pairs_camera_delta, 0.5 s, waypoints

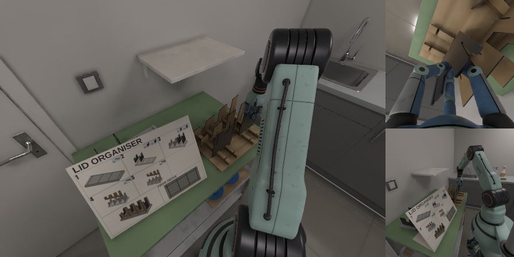R 289 -63 830, -1 69 72, -64 -56 53, 0, tips 0 -10 146, 5 4 145, -5 3 146. Base. Camera 685, 0 -70 -72

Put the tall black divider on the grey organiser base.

position x=-24 y=-22 z=-94 rotation rx=+0.2 ry=-4.1 rz=-5.0 grip=+44 thumb thumb_x=+0 thumb_y=+31 thumb_z=-23 index index_x=-35 index_y=-21 index_z=-37 middle middle_x=+34 middle_y=-21 middle_z=-38 | base forward=+0 left=+0 turn_left=+0.0
